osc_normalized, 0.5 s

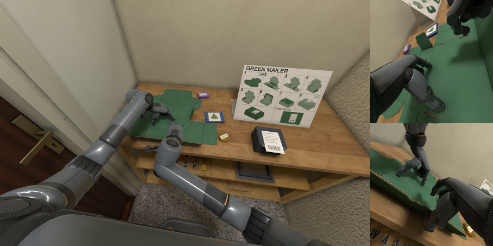R 500 113 52, 33 0 -94, 94 0 33, 30, tips 17 14 108, 27 77 109, 6 44 75, -13 40 67. L 624 208 14, 1 1 -100, -57 82 1, 69, tips 17 11 121, 29 -106 123, 6 -44 75, -13 -41 67. Base. Head 8 50. Camera 120 10 616, 64 9 -76, 14 -99 0

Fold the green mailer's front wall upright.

[0.360, 0.001, -0.015, 0.010, 0.013, 0.002, 0.46, 0.002, 0.009, -0.006, 0.000, 0.000, 0.000, 0.000, 0.000, 0.000, 0.000, 0.000, 0.000, 0.000, 0.000, 0.000, 0.000, 0.000, 0.000, -0.36, 0.000, 0.000, 0.000, 0.000, 0.000, 0.000, 0.000, 0.000, 0.000, 0.000, 0.000, 0.000, 0.000, 0.000, 0.000, 0.000, 0.000]
